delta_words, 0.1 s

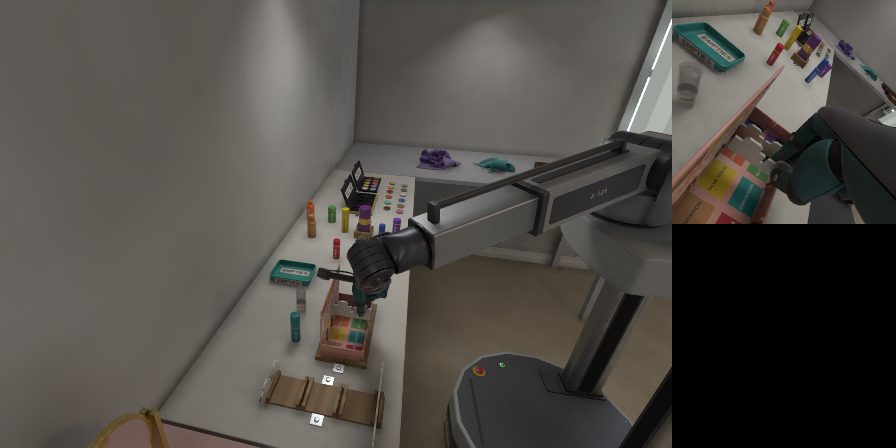R 70 537 624, -3 100 0, 21 1 98, 0, tips 15 40 122, 23 54 121, 6 54 123, -8 29 64, -17 31 57. Base. Camera 1391, 1 46 89, 100 -2 0

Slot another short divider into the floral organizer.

R left 3 tipaway 0t500509497i499496499m499496498r500500499l500500501 B500500500
